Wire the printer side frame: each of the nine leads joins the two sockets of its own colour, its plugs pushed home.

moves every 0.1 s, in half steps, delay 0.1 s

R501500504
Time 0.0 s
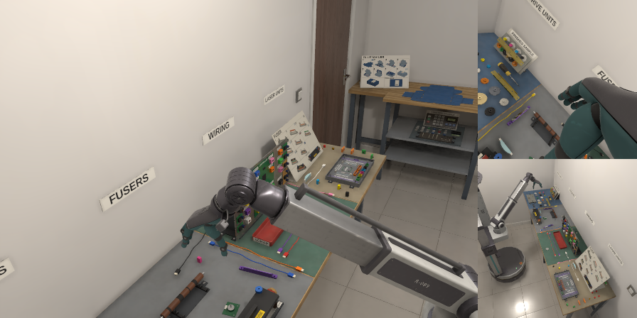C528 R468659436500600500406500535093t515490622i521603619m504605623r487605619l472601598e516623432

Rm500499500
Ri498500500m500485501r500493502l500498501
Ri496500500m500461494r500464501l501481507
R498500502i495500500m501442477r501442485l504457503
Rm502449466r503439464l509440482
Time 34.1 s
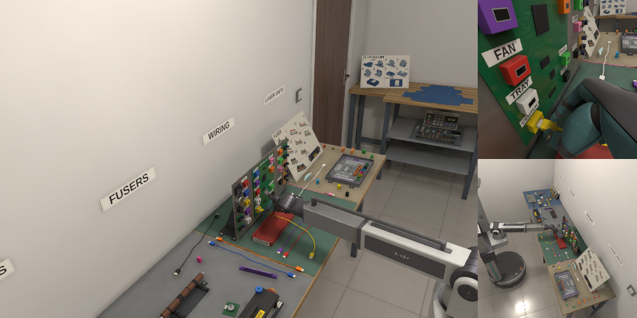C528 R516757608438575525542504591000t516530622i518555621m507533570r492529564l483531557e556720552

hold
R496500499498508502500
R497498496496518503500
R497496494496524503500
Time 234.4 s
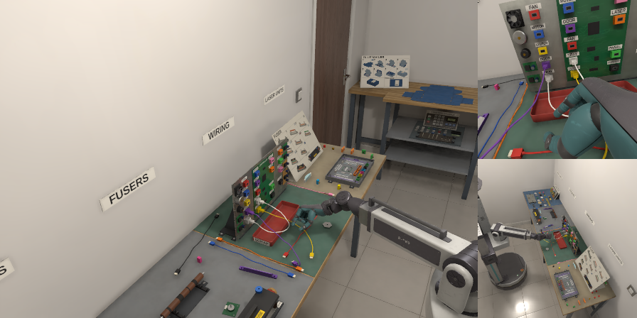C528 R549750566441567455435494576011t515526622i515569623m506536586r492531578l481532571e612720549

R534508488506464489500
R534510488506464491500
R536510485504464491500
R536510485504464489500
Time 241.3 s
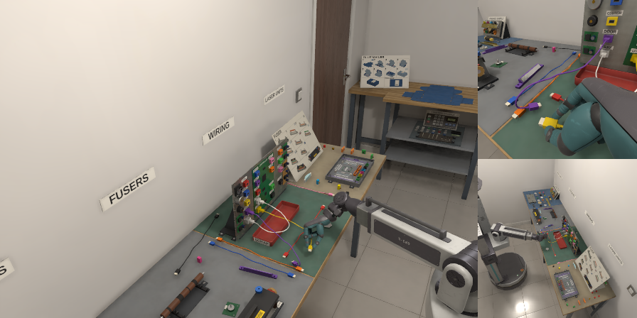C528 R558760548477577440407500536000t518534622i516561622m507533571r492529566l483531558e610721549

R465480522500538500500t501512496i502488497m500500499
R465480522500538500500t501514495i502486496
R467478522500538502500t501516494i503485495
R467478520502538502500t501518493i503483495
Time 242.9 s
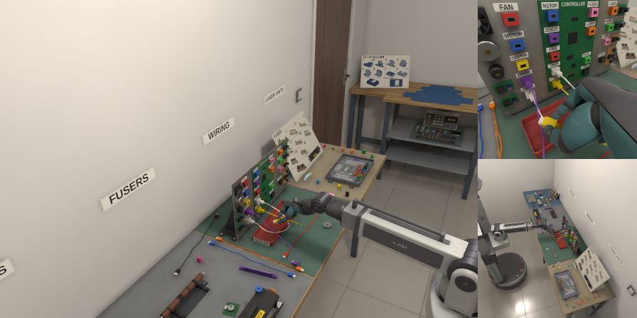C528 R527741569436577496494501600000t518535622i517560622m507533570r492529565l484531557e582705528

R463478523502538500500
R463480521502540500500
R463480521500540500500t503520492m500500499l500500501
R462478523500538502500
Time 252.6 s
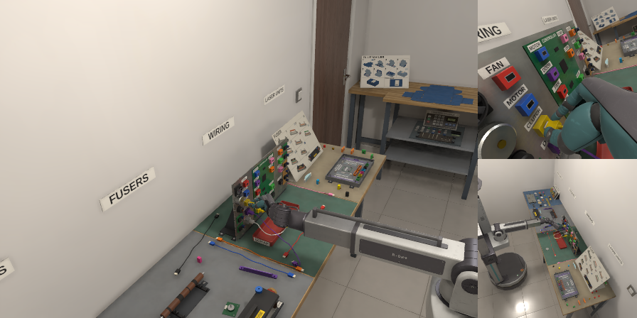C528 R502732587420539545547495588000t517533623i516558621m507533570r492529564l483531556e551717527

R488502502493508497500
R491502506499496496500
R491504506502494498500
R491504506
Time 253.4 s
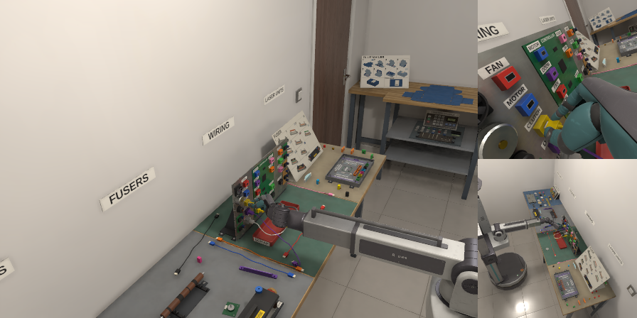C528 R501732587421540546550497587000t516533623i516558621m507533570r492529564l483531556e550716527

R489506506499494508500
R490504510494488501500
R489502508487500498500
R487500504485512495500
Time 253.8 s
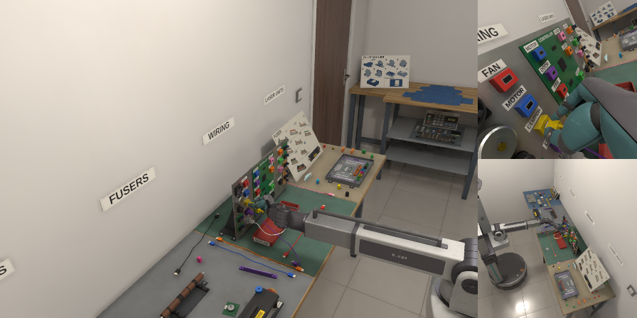C528 R501732587418537543547501588000t516533623i516558621m507533570r492529564l483531556e552716528

R487502504491506496500
R489504506500492500500
R491508508509486503500
R491508508513488506500
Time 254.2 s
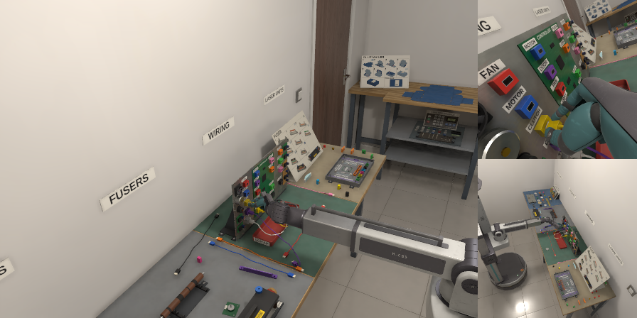C528 R501732587419541543549505587000t515533623i516558621m507533570r492529564l483531556e551713529

R489506504505502505500
R488504502492516501500
R488502502493508497500
R489502504499496496500
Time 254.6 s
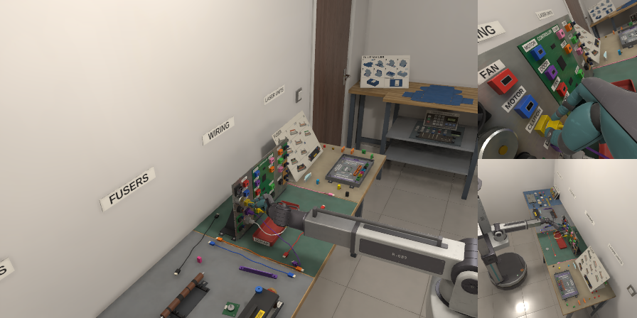C528 R501732587419538545551505586000t515533623i516558621m507533570r492529564l483531556e550714528

R491504506502494498500
hold
hold
R489502506495502497500
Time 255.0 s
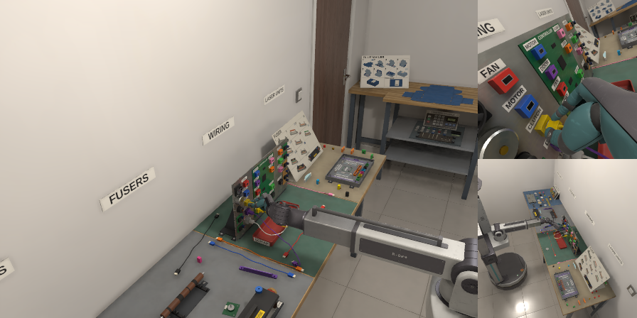C528 R501732587419539543548504588000t515533623i516558621m507533570r492529564l483531556e551714529

R487500506493502493500
R487502506495494497500
R489504508500488500500
R489506506503494504500
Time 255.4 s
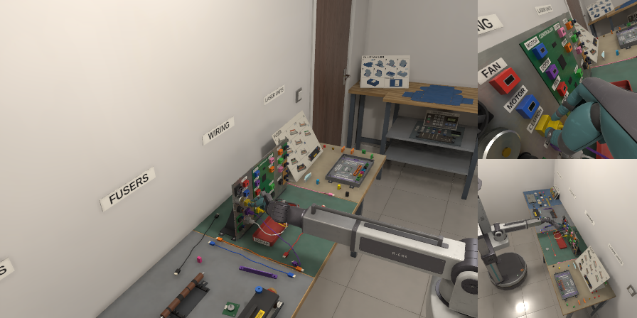C528 R501732587419542540546506588000t515533623i516558621m507533570r492529564l483531556e552713530

R489506504503502504500
hold
hold
R494502503500500500500t502523491i503482493
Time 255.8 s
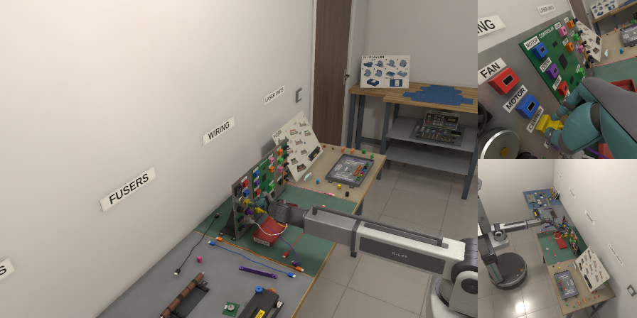C528 R501732588418540541546505588000t515533623i516558621m507533570r492529564l483531556e552714530

R498502500t502519493i503485495
R500502500t501517494i502487496
Rt501515495i502488497
R500500502t500513496i501489497
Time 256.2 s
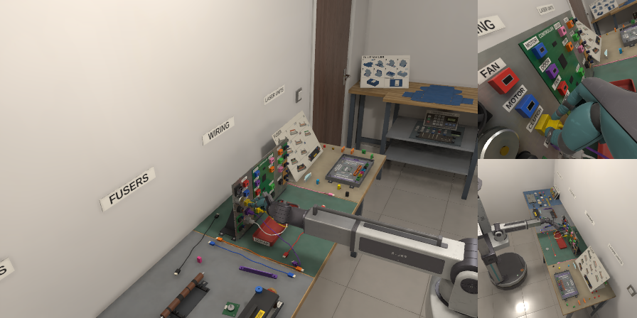C528 R501732587418540540546505588000t515534623i517559622m507533570r492529564l483531556e552713529

R502500500t500509497i501492498m500500501r499501499l500500502
Rt500508498i501494499m500500504r499501501l500500504
Rm500500506r499501503l500500505
Rm500501506r500500503l501500505
Rt500509497r500500502l501500504
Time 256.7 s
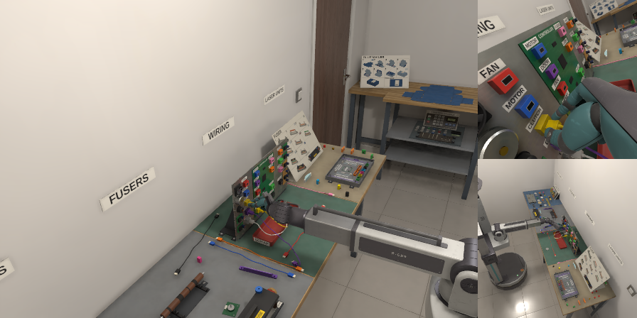C528 R501732587418540541546505588000t515533623i516559622m507533573r492529566l483531559e552713529

Rt500510497i501493498r500500501
R500502502t500512496i501491498r500500499
R498502502t501513495i502489497m500499498r500500497l501500499
R498500502t500512496i501490497m500499497r500500496
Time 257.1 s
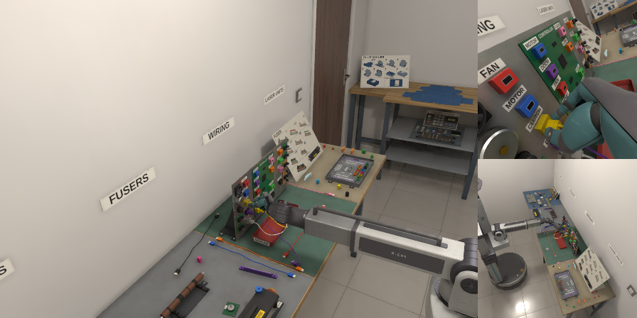C528 R501732587418540540546505589000t515533623i516560622m507534577r492530569l483531562e552713529

hold
Rm500500498r500500497l501501499
hold
Rt501512496i502489497m500500499r499500497
R498502500501504506500t501513496i502488497m500500498
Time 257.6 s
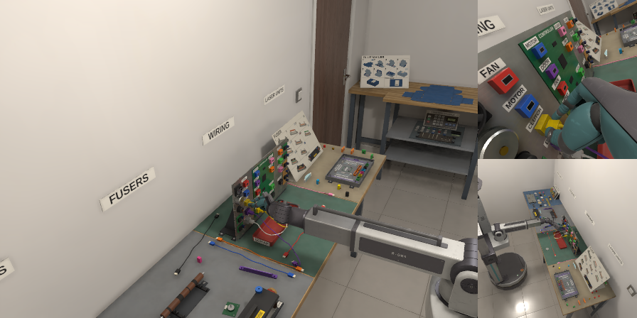C528 R501732587418540540546505589000t515534623i516560622m507533574r492530566l483531559e552713529

R496504501502504510500m500500497r500500497l500500499
R495504505497496507500
R495502507492488503500t501516494i502486496
R493500505487498498500t502518493i503484495
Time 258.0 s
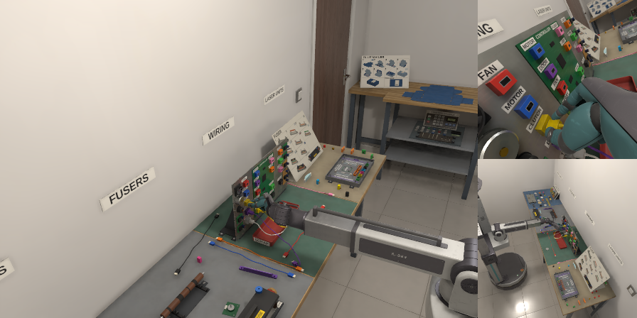C528 R501732587416537539545509589000t515534623i516559622m507533571r492529564l483531557e554714530

R490500502485512495500t502520492i503482494
R490502502489506496500t503522491i503480493m500500499l501500500
R491504506496492501500t503524490i503477492
R494506509505486507500t504525489i504476491
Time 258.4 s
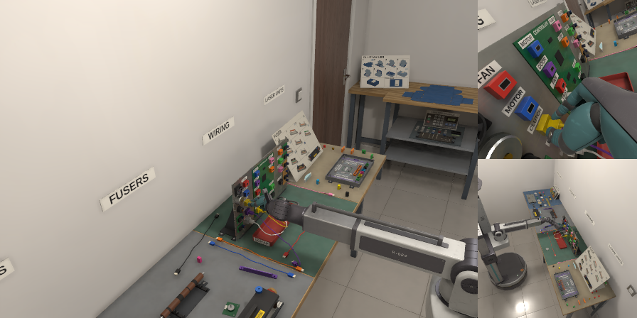C528 R500732587417541538547515587000t514535622i516559622m507533570r492529564l483531557e552711531

R493508507510488510500
R490506502503502506500
R488502500492516501500
R488502502493508497500
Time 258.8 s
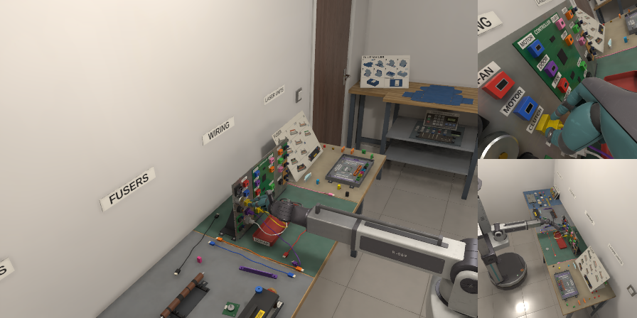C528 R501732588414536536543514589000t515534623i518558622m507533570r492529564l483531557e554714531

R489502506499496496500
R491502506502494498500
R491504506500496498500
hold
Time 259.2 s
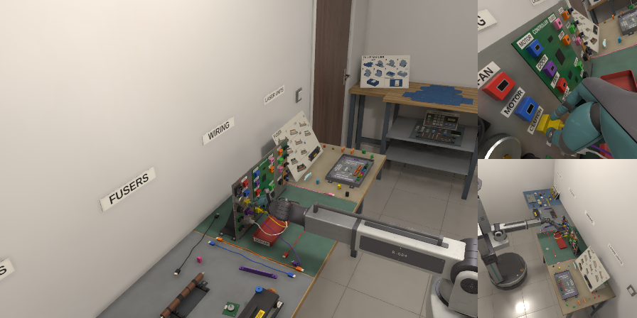C528 R500732588415538537545515588000t513534622i518559622m507533570r492529564l483531557e553712531

hold
R494502503t504523491i502479493
R498502500t503519493i501483494
R500502500t503517494i502486496
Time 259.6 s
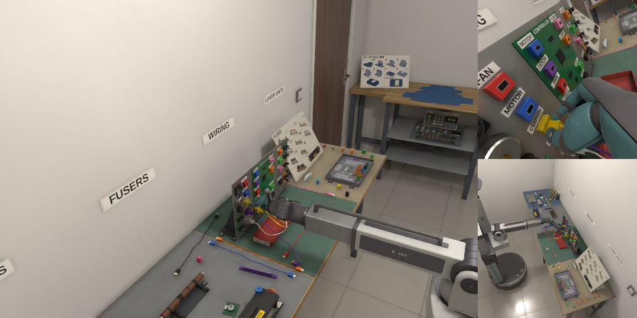C528 R501732588415538536545515588000t513533623i516558621m507533570r492529564l483531557e553712531

Rt503516495i502488497
R500502500t502513496i501491498
R502502498t502509497i500495498m500500502r499500500l501500502
Rm500500504r499500502l501500504
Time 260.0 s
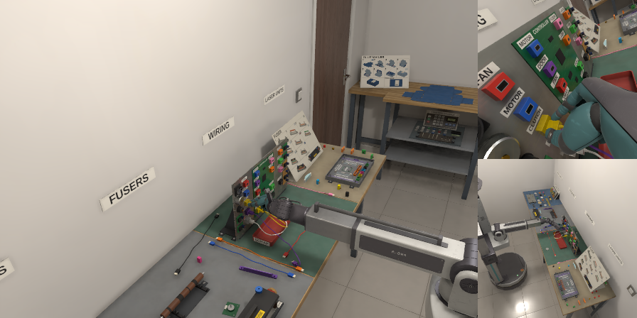C528 R501732587415538536544515588000t514533623i516559622m507533570r492529564l483531557e554712531

Rm500500506r499500503l501500505
Rr500500503l501500505
hold
Rt501510497i501493498m500501502l500500502
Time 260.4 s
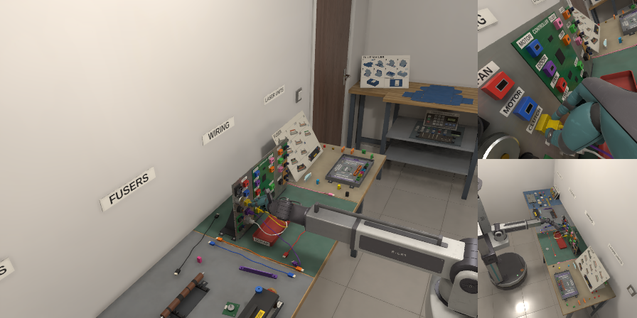C528 R501732587415538536544515588000t514533623i516559622m507533576r492529569l483531561e554712531

Rt501506498i500497499m500501504r499500502l500500502
Rt501499499i500504501m499502507r499500504l500500504
Rt501494499i499508501m499503508r500500506l500502508
R502500500t500493499i499508501m499503507r500500505
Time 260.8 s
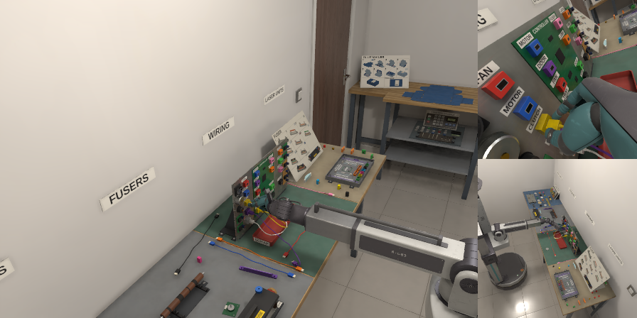C528 R501732587415539536544515588003t515531622i516564622m506535583r492530574l482531565e554712531

R511494492r500501503
R523488484t500498500r500501502
R540490474502492498500l500500502
R549496469501484494500r500501501
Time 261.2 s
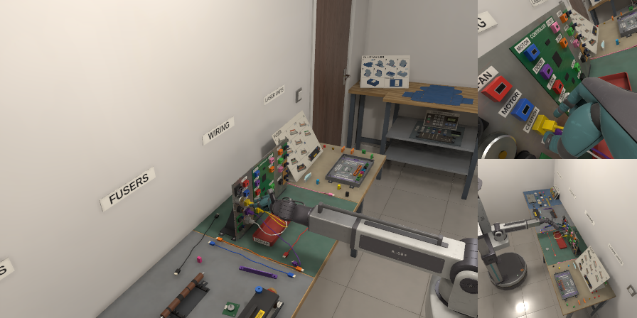C528 R506730584415539534543515589011t515526622i515569623m506537587r492531578l482532570e560710528

R554508470501474492500
R554516472502468489500
R552520472502464487500
R550520473502464487500
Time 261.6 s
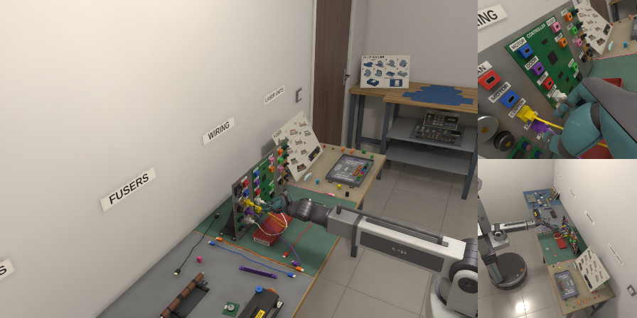C528 R516733577412544518526511596011t515526622i515569623m506537587r492531579l482532571e573711526

R548520475502464487500
R548520475502466487500
R542520476504466487500
R538522477504464487500
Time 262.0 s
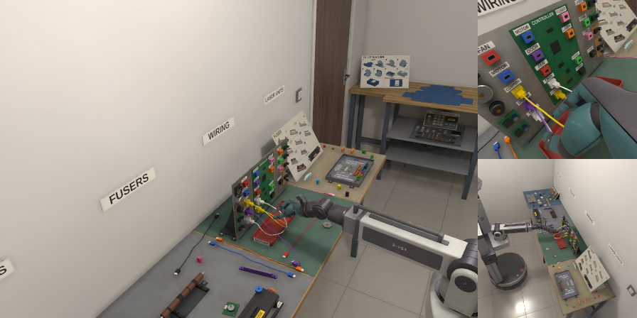C528 R527737570415552497502509600011t515526622i515569623m506537587r492531579l482532571e589712528

R535522479504462489500
R531520480504462489500
R525518483506464489500
R522520486508464490500
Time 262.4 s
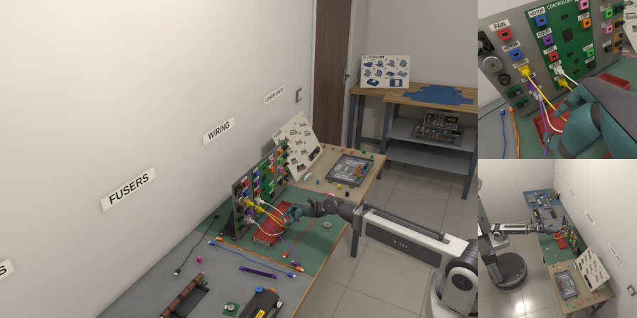C528 R535742565423559477475506597011t515526622i515569623m506537587r492531579l482532571e599713532

R518520489508464490500
R515520491508464490500
R511522494508464490500
R507522495509464492500
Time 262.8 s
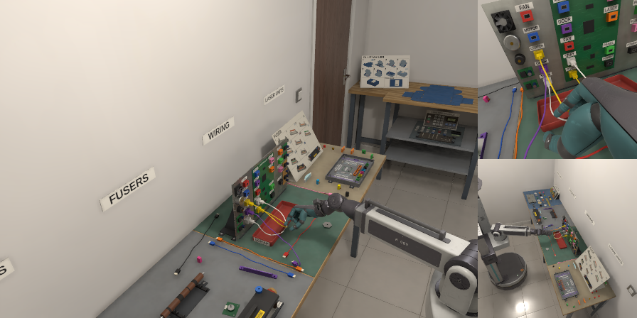C528 R540747562437567460448502585011t515526622i515569623m506537587r492531579l482532571e604715540

R505520495509464492500
R503520495509464492500
R504520497509464492500
R504520497509466492500
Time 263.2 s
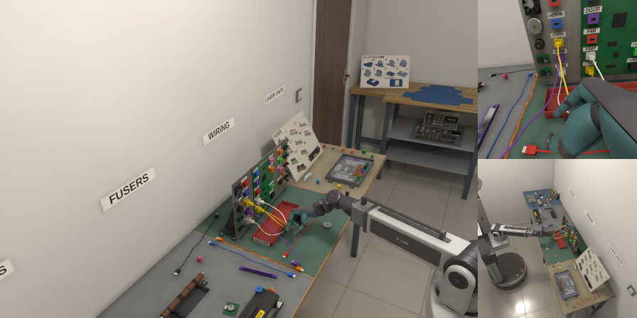C528 R542752560453573450427500569011t515526622i515569623m506537587r492531579l482532571e602717548

R503516495507472495500
R502512498505480495500
R500506500504488497500
hold
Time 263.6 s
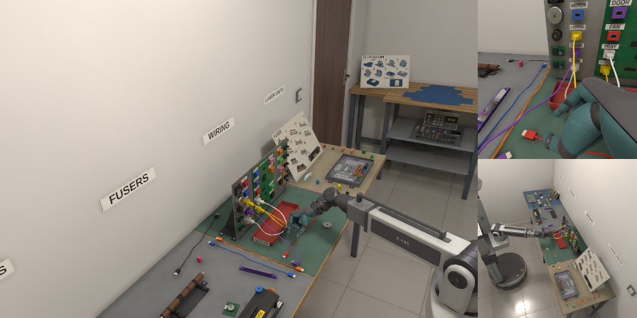C528 R543754559464577447417499556011t515526622i515569623m506537587r492531579l482532571e600717553

hold
R492510489
R484522477
R476534466
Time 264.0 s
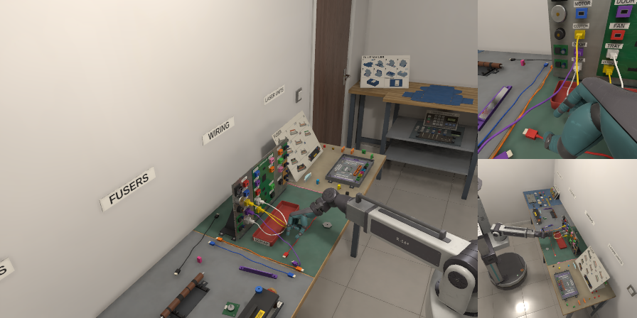C528 R542756558464577447417499556011t515526622i515569623m506537587r492531579l482532571e600718552

R471540463
R473542464
R478544469
R487540482
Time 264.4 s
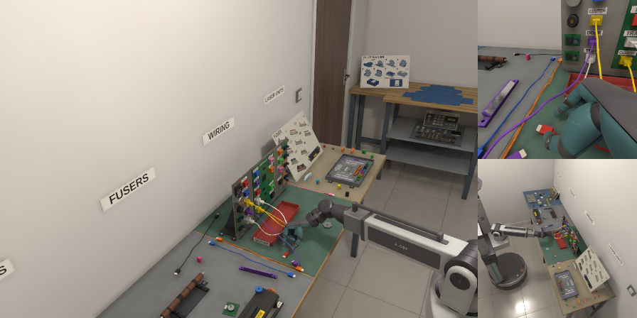C528 R536766549464577447417500556011t515526622i515569623m506537587r492531579l482532571e595726544

R493536495
R498526500
R500518500
R498512500
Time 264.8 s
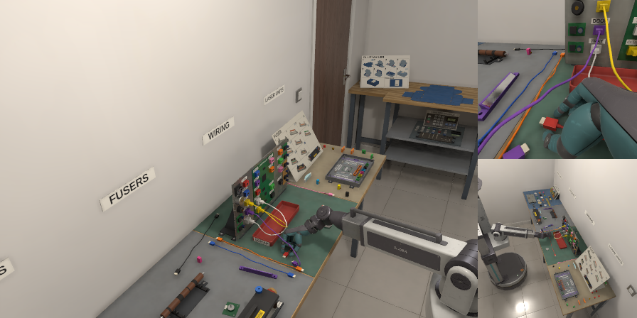C528 R535770548464576447417500556010t517527622i515569623m506537587r492531579l482532571e594731544

Rt497499501
Ri499499500
Rt495499501
hold
R495510497
Rt496500500i500497499
Rt497504500i500494499
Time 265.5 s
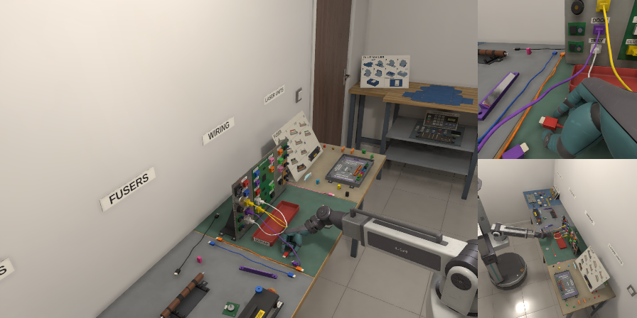C528 R535770549464576446417500556010t517527622i515569623m506537587r492531579l482532571e594731544

hold
Ri500497500
hold
Rt497504500i500498500
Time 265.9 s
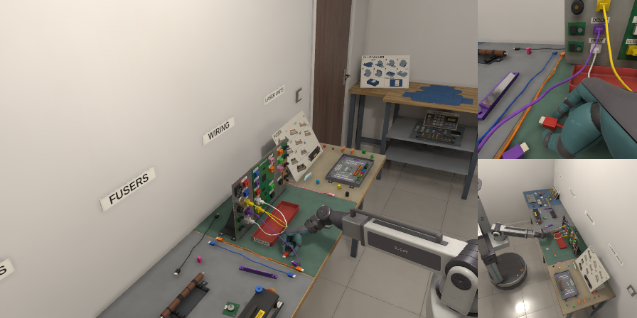C528 R535770548464576446417500556008t518528622i516566623m506537587r492531579l482532571e594731544

Ri500496499
Rt497504500i500495499
Rt497505500i500497500
Ri500501500
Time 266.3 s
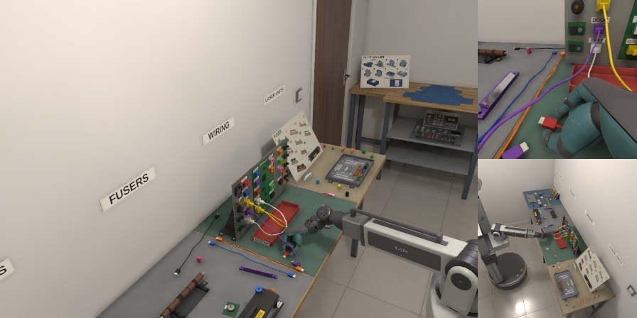C528 R535771549464576446417500556006t518528622i516562622m506537587r492531579l482532571e594731544

Rt497505500
Rt497506500i500498500
Ri501496499
Rt497507499i501495499
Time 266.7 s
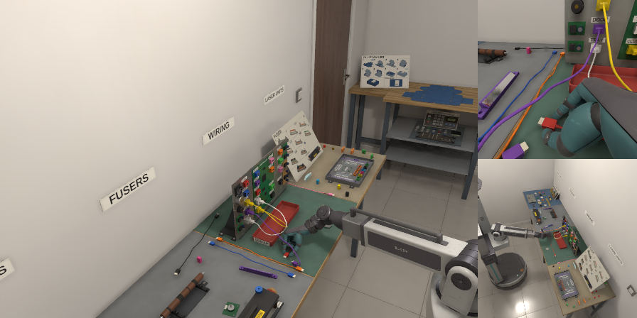C528 R535771549464576446417500556004t519530623i516563622m506537587r492531579l482532571e594731544

Rt496506499
Rt496503499i499504501
Rt496508497i500498500m501499498r500499497l501500498
Rt497514495i501491498m501498496r500499496l502499496
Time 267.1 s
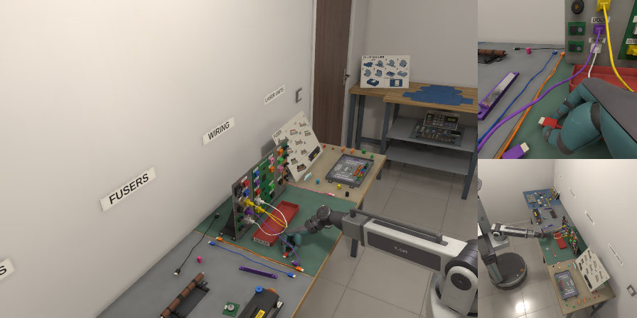C528 R535771548464576447417500556001t519533622i516561622m506537586r492531578l482532570e594731544

Rt498516494i502489497r500499496
Rt498519494i502485496m500498496r500499496l502499496
R497506496m500498496r500499496l502499496
R498494498m500498496r500499496l501499496
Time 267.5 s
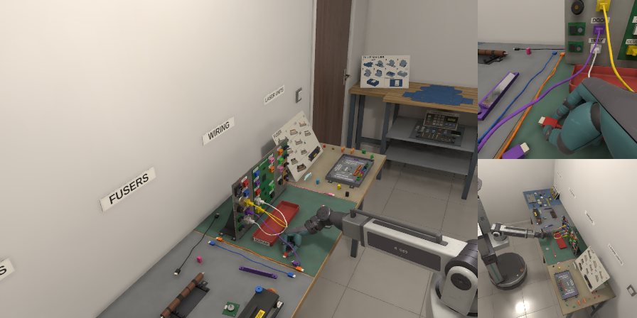C528 R535771548463576447417499556000t519535622i516561622m507534581r492530574l484530565e594731544

R498476502500500498500m500499496r500499496l501499496
R505452515500506500500t499516494i502488497m500499496r500499496
R516438532500512500500t500511496i501493498m500499496r500499496l501500497
R525432548500520500500t500509497i501494499m500499496r500499496l500501499
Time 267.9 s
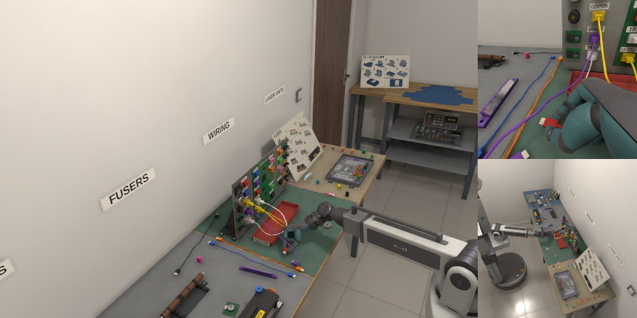C528 R537762552462577449420500560000t517535622i516561622m507533576r492529569l484529560e596723545

R531432561500526500500t500510497i501492498m500500496r500500496
R534432567500528500500t501511497i502490498l500501499
R533432569500530500500t501512496i502487497m500500497r499500497
R533432569500530500500t501514495i502486496m500500497r499500497l500501499
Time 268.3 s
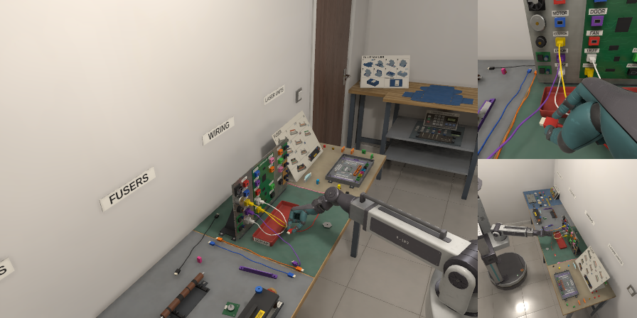C528 R544746566452577457434500575000t517535623i516562622m507532572r492528567l483530558e603711548

R535432569500530500500t502516494i502485496r500500497l500501499
R535432569500532500500t502517493i503484495
R533432569500532500500r500500497
R533432569500530500500
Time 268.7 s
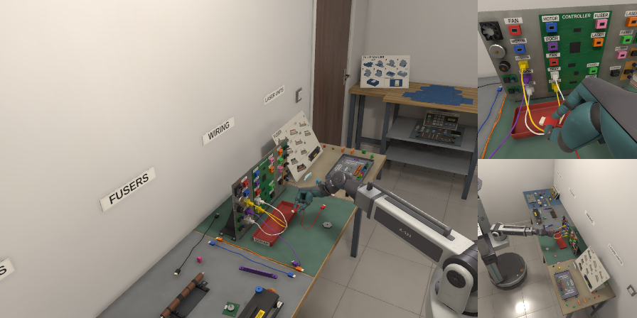C528 R550733579444577468450500587000t518536623i516562622m507533570r492529565l483531557e608702552

R532430567500530500500
R532430567502532500500
R531432570502532500500
R531432570500532500500
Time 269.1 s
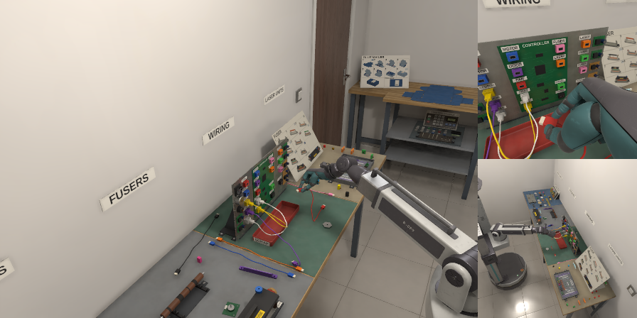C528 R559716597438577483474500597000t518536622i517562622m507533570r492528564l483531557e612686558

R532432567500532500500
R532432567502530500500
R530432568502530500500
R529432568500530500500
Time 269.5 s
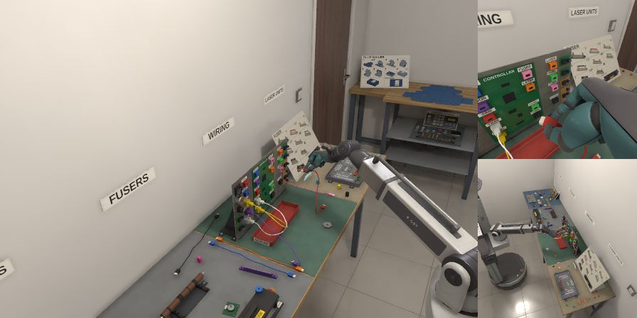C528 R566703610436577496494500600000t518536622i517562622m507533570r492528564l483531557e613676563

R530432568500530500500
R530432568502530500500
R528432564502528500500t502516493
R521430551500522500500
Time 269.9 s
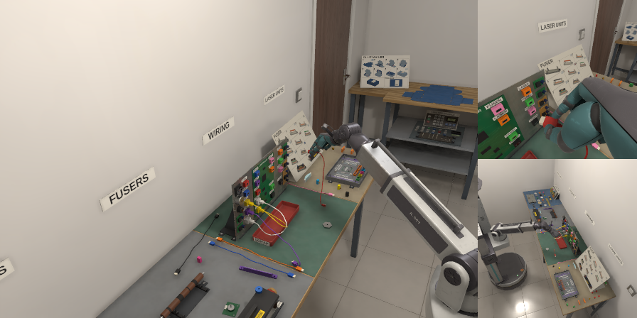C528 R574686627437577512519500598000t518536622i517562622m507533570r492528564l483531557e613659573

R514428534500516500500
R505432517t502514495i501486497
R498438500502504500500t501509497i500492498m500500499l501500500
R492448477500510500500t500507498i500492498m500500501r500501499l501500501
